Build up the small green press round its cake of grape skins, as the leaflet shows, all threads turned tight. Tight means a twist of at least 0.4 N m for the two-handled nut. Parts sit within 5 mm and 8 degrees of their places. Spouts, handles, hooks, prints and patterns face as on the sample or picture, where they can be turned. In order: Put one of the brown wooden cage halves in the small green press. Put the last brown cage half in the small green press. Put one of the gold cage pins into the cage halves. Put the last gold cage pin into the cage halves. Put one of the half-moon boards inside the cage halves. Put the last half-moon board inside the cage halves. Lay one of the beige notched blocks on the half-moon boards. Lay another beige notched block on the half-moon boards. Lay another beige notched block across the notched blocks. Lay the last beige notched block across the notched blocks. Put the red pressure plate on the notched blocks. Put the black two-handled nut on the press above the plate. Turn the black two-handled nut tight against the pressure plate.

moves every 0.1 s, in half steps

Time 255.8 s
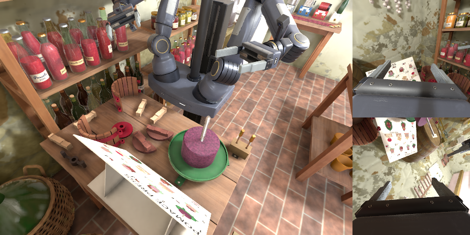C546 R456571419523516404590460515110e502535518 L540563360406507466467514593110e587533453

hold
B500503501
B499511503
B499523506
B498535510
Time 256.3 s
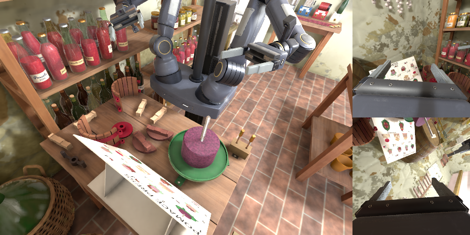C546 R461571415524516404590460516110e506535516 L546562357407507465466515593110e591533451

B498546513
B497554515
B497559516
B496564518
B496566518
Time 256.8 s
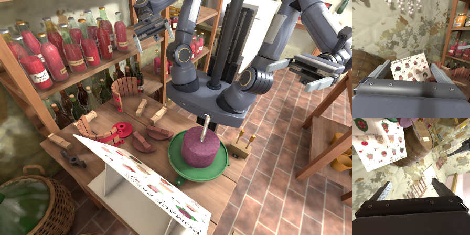C546 R491571395530516406589460521110e528535499 L579563341409507459461514591110e616533439

B496567518
B496566518
B497563518
B497557516
B498547513
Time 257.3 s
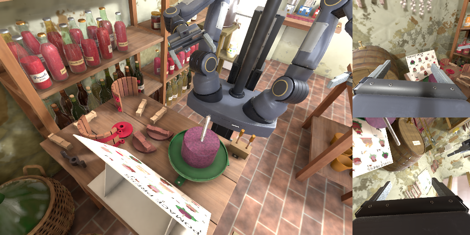C546 R525571375535516408588460527110e555535481 L616563327412507454455514588110e647533427

B498537510
B499528508
B499517505
hold
hold
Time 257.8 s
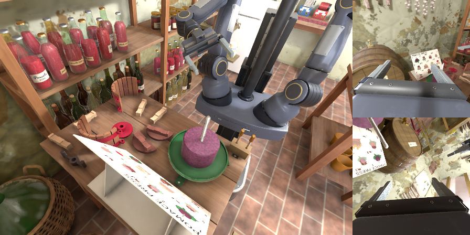C546 R535571369537516409587460528110e565535474 L627563323413507452453514587110e658533423

R496500502
hold
hold
hold
hold
R496494504502500500460
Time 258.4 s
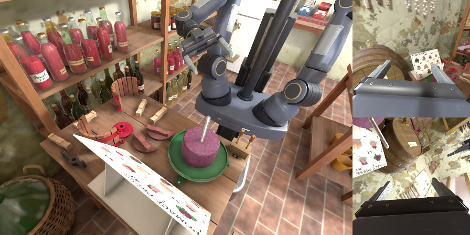C546 R534571369537516409587460529110e565535475 L627563323413507452453514587110e658533423

R488490508504502500460
R469494523508508502460
R450504538514512503500
R432518553522514503500
R420532561526518503460
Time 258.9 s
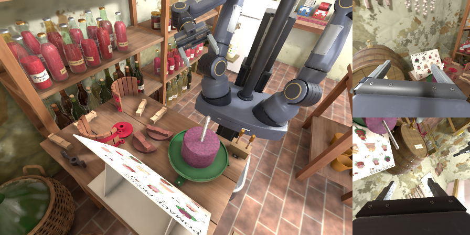C546 R524571377530526408590459518081e569536473 L627563323413507452453514587110e658533423

R415542566526520505460
R413546568526520505460
R415550566528518505471
R417552565528518505500
R415552568528518505500
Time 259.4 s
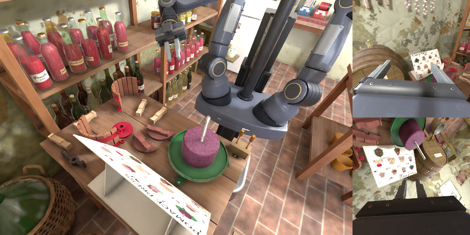C546 R502583395513549414592462492023e566532466 L627563323413507452453514587110e658533423

R419552565526518505500
R417556565526518505500
R419556565526518505500
R421554565526520505500
R419556567526520505500
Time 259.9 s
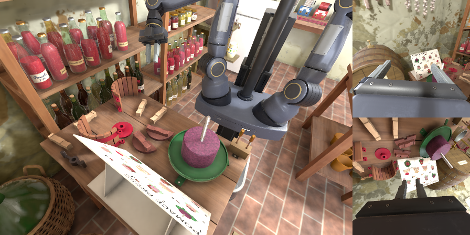C546 R480598412497568427590470468023e554529459 L627563323413507452453514587110e658533423

R423556565524518505500
R421558565524518505500
R421560565526518505500
R425558565524518503500
R425560565524518505500
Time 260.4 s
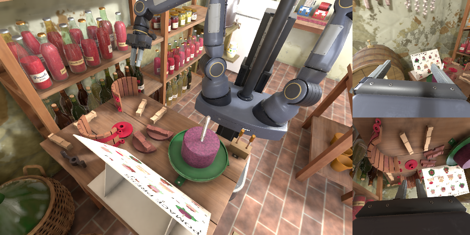C546 R459613429484582445584482449023e537529454 L626563323413507452453514587110e658533423

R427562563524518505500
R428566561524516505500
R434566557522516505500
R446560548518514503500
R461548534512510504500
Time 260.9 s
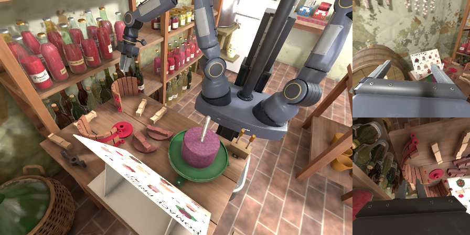C546 R441630445475590465576497436023e519534451 L626563323413507452453514587110e658533423

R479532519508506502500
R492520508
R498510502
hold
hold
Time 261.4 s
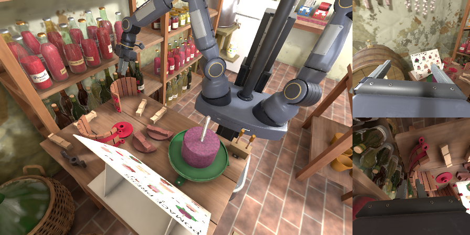C546 R438636447473591469575499434023e515536450 L626563323413507452453514587110e658533423

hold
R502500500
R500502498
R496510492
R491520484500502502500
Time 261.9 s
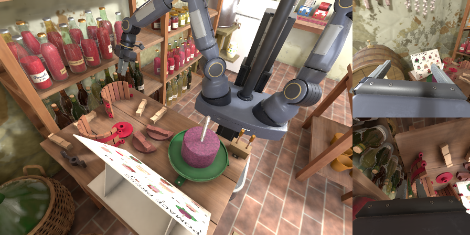C546 R437637447473591469575500434023e514537450 L626563323413507452453514587110e658533423

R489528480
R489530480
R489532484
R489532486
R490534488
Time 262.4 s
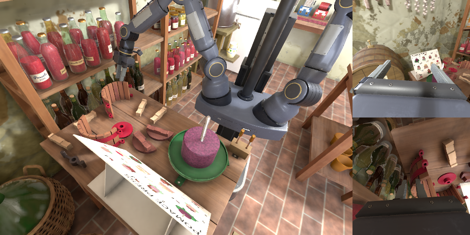C546 R435642443472591469574500433024e509539449 L627563324413507452453514587110e658533423

R487544485502500500476
R487546487
hold
hold
hold
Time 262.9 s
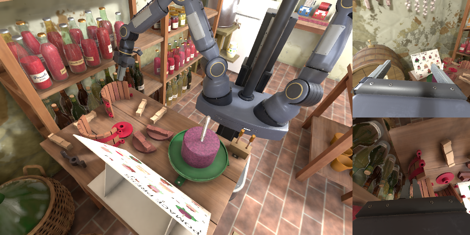C546 R436642443474591467575498434000e508540448 L628563323413507452453514587110e658533423

R482548489
hold
hold
R494504498500500498510 L492500498
R494504498500500498505
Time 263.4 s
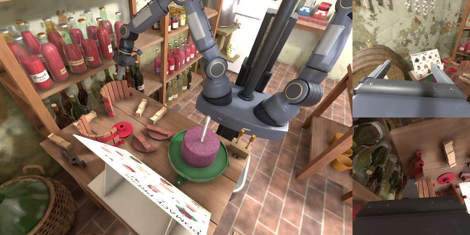C546 R435642443474591468575498434000e508540448 L627563324413507452453514587110e658534423

hold
hold
R502498500
R504492504
R508478508
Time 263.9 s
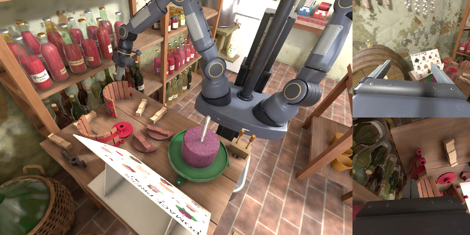C546 R434643443474591468575499433000e509539448 L626563323413507452453514587110e658533423

R508468508500502502500
R504466502500506502500
R500472492500514502534
R493478484500522502500
R491486480502524502500
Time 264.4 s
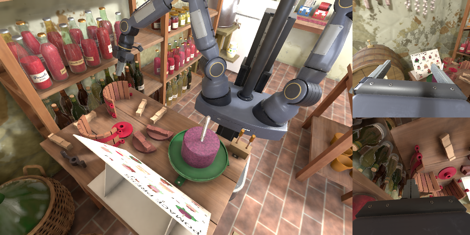C546 R434635442469591471568500426000e515536449 L626563323413507452453514587110e658533423

R493496484502518502500
R498504490500512502500
R500506496
R500504498
hold
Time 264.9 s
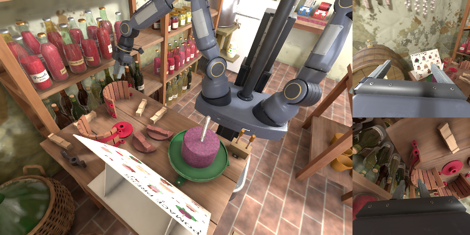C546 R433635440465590475560501420034e516535448 L626563323413507452453514587110e658533423

hold
R502500500
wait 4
R502498502
hold
hold
hold
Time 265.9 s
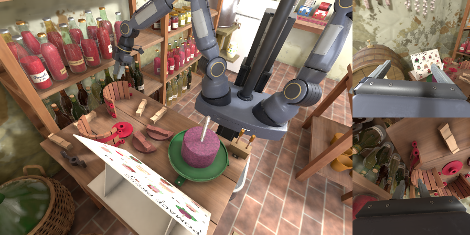C546 R433635440465590475560501420034e516535448 L626563323413507452453514587110e658533423

R498516492500502500500
R491534486500504498500
R487544485
R485540487
R488536489
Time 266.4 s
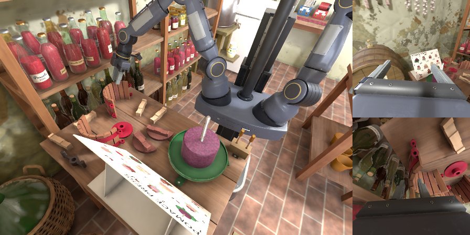C546 R431644437466591476559500419034e509539446 L626563323413507452453514587110e658533423

R490532490
R494518496
R498506500
R500498500
R502498500500500500466
hold
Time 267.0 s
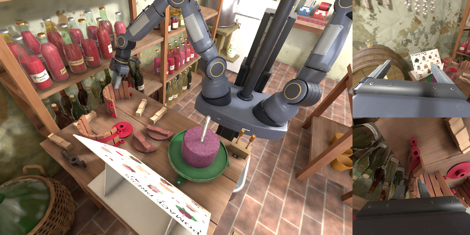C546 R429648436466591476559500419034e506541445 L626563323413507452453514587110e658533423

hold
hold
hold
hold
hold
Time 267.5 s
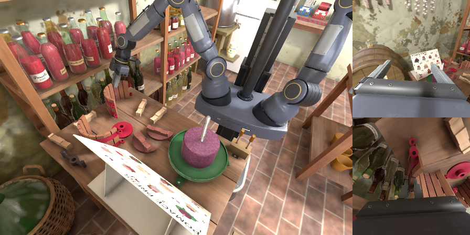C546 R429648436466591476559500419011e506541445 L626563323413507452453514587110e658533423

hold
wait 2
R502488498
R502474496
R505452484498496500500
R511434470498492502500
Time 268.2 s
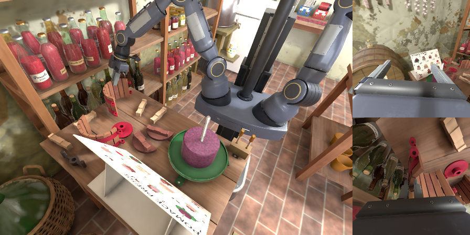C546 R430642434467591476560501420011e509539445 L626563323413507452453514587110e658533423

R520422447498486502500
R529418425498482500500
R536426412498478500500
R540434406498474500500
R544442404496474500500
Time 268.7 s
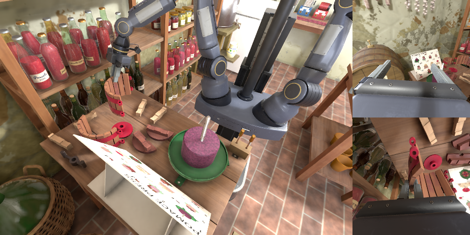C546 R438624413472591470575501433011e520533448 L626563323413507452453514587110e658533423

R546446404496474500500
R552452404498472500500
R554456406498472500500
R560460405496472500500
R564460405496470500500
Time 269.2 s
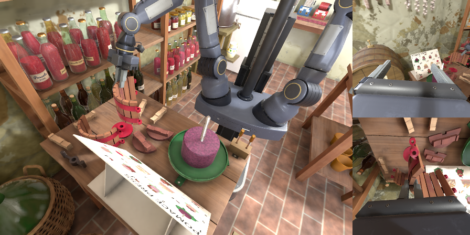C546 R452613388480591464589501454011e525532450 L626563323413507452453514587110e658533423

R568464407498470500500
R572468409498470498500
R576472411498468498500
R577474415496470498500
R583478417498470500500
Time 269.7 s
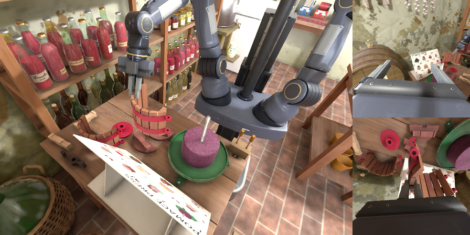C546 R470607367490591460598501478011e524532448 L626563323413507452453514587110e658533423

R585482420498470500500
R589486424498470498500
R591492426498470498500
R593498430498470498500
R593506434498470498500
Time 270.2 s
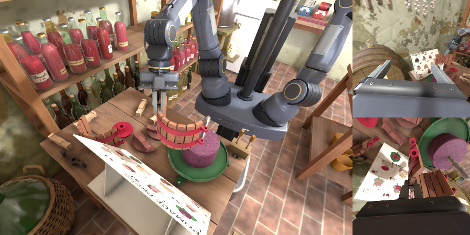C546 R496605345503591459600501509011e521533441 L626563323413507452453514587110e658533423

R592520440498472498500
R582536451498476498500
R559552468498484498500
R535566483498490498500e481512467
R516572493
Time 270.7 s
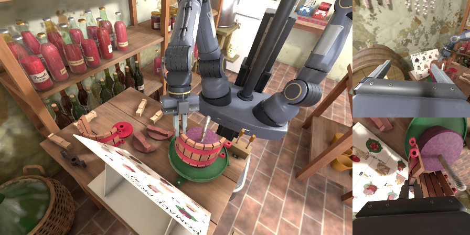C546 R512617335509591459597501524011e518534430 L626563323413507452453514587110e658533423

R502566502
R500546504500500498500
R500530504
R500512504
R500504504
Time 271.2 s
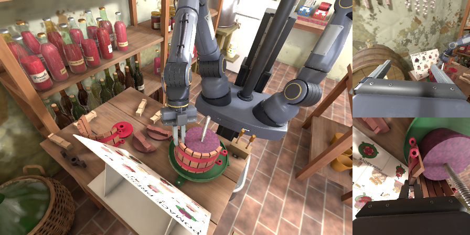C546 R512629335509591460597501525011e515536426 L626563323413507452453514587110e658533423

hold
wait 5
R502494504
hold
hold
hold
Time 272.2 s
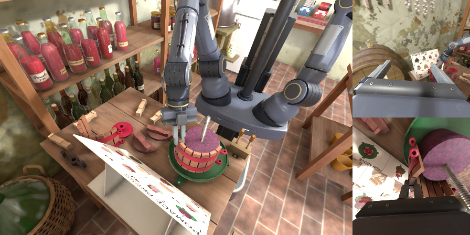C546 R512629335509591460597501525011e515536426 L626563323413507452453514587110e658533423

R500508502498502496500
R502522504498504496500
R504526508
R506522510500504498500
R509512514
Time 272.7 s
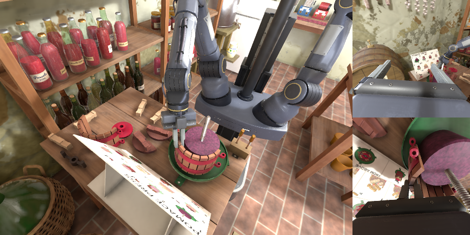C546 R512635336509591459598500521011e514537424 L626563323413507452453514587110e658533423

R513504517
R515496519
R513496517
R511496516
R509498514
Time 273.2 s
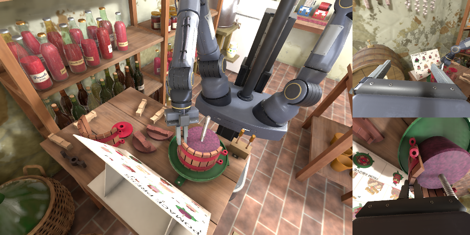C546 R515636340509591459598500522011e516536427 L626563323413507452453514587110e658533423

hold
hold
R502496502
hold
R502498502500500498511
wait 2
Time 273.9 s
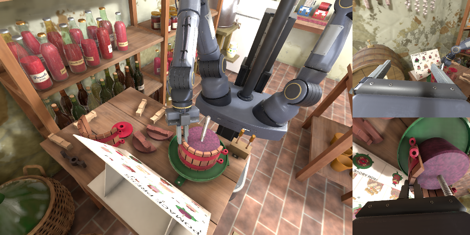C546 R516636341509591459598500521017e516536427 L626563323413507452453514587110e658533423

hold
hold
hold
hold
R500482510
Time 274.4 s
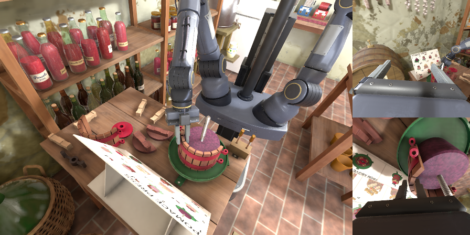C546 R516636341510591459598499522022e516536427 L626563323413507452453514587110e658533423

R497462518
R493444524500498502500
R487442527502496504512
R465448531508490508500
R444460538514484511500
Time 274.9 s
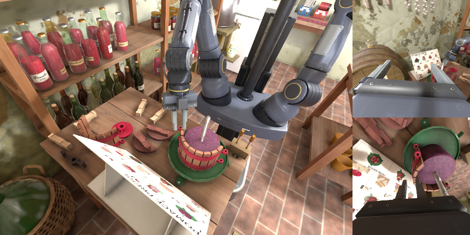C546 R510623348508593463596502527024e520533437 L627563323413507452453514587110e658533423

R426472541519478513500
R418480541519474515500
R412488540521474517500
R411492536521474517500
R411496528523474519500
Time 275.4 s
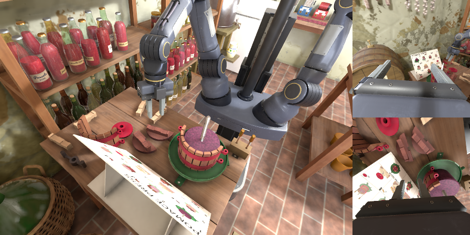C546 R488619358501598481587509549034e518534436 L626563323413507452453514587110e658533423

R411498522523474519500
R413502516521474517500
R410504512521474517500e468520463
R410506506521474519500e466524459
R412506500521474519500
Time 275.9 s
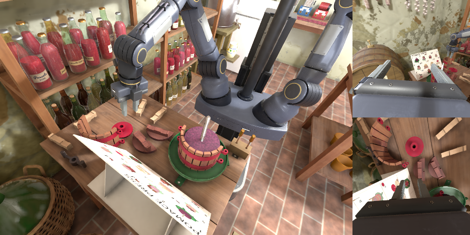C546 R464620360487599499570510570034e510539427 L626563323413507452453514587110e658533423

R412510492521474519500
R411514488521474517500
R411518482521474517500
R409522476521474519500
R413532470521474519500
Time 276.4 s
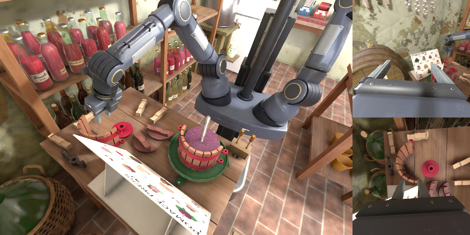C546 R442624356472595512553505585034e502549411 L626563323413507452453514587110e658533423

R419540467519474517500
R439542474515480513500
R461538482508488510500
R484528491
R494520496500498502500
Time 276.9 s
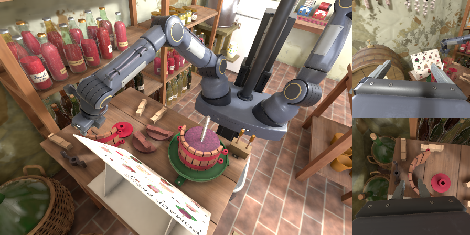C546 R428634350460590518539499592034e497561400 L626563323413507452453514587110e658533423

R498510500
R500504500
R502500502
hold
hold
hold
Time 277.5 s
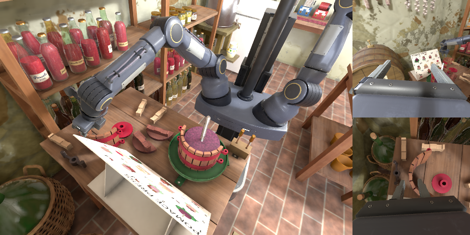C546 R428636350460590517539499592034e497561399 L626563323413507452453514587110e658533423

R494516504
R486532507
R482542509
R482540507
R484536509
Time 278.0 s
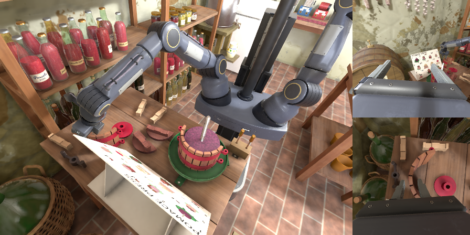C546 R424644351460590517539499592034e494565398 L626563323413507452453514587110e658533423

R488530508
R492516504
R498504502
hold
R502498502500500502466
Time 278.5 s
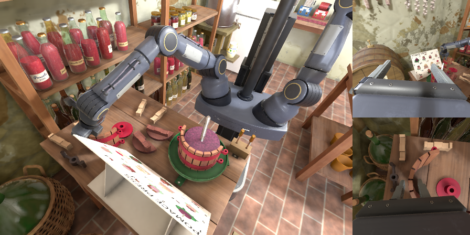C546 R422648352460590517539499592034e493568398 L626563323413507452453514587110e658533423

hold
hold
hold
hold
hold
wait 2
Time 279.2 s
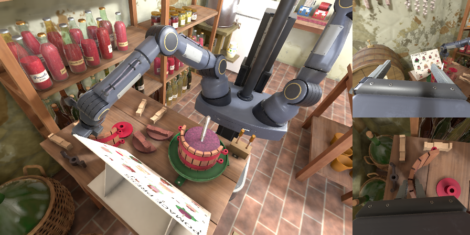C546 R422648352459590517539500592013e493567398 L626563323413507452453514587110e658533423

hold
hold
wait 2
R502486502
R504470502500498500500
R510442502500494500500e507474520
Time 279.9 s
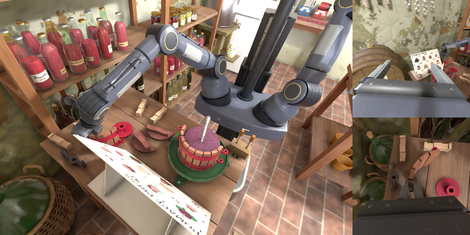C546 R422646352459590517538500592011e493566398 L626563323413507452453514587110e658533423

R520420501500488500500
R534402503500478500500
R550398504500468500500
R560402506502460500500
R568406507502454500500
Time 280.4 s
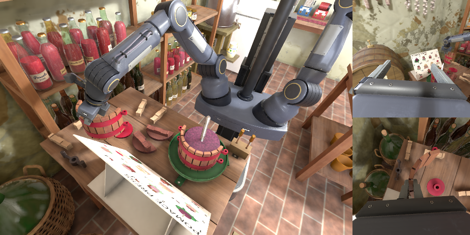C546 R432624353457590507516500599011e501551411 L626563323413507452453514587110e658533423

R574410505500450500500
R578416507500450500500
R582420507502446500500
R588422506502442500500
R590428508500442500500
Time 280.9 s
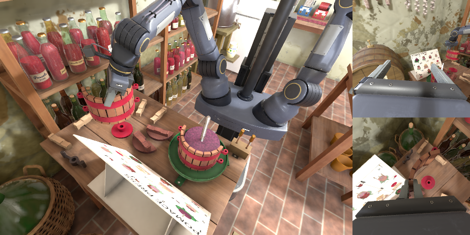C546 R453602354458590486467500595011e513537431 L626563323413507452453514587110e658533423

R590432508500442500500
R592434508500440500500
R590440508502442500500
R590444508502442500500
R594446508500442500500
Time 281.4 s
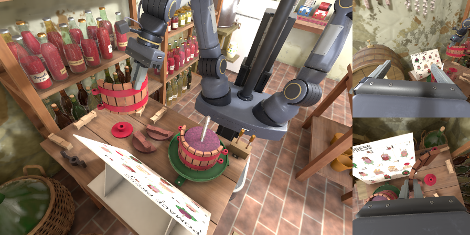C546 R476587356472590467424500564011e523532448 L626563323413507452453514587110e658533423

R594450510500442500500
R594454510500440500500
R592458510500440500500
R591462512500442500500
R595466512500442500500
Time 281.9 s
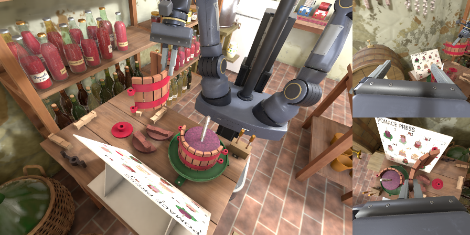C546 R498577359491590457402500521011e530532458 L626563323413507452453514587110e658533423

R595470512500442500500
R593476512500442502500
R593482514500442500500
R593490516500442500500
R591498516498442500500
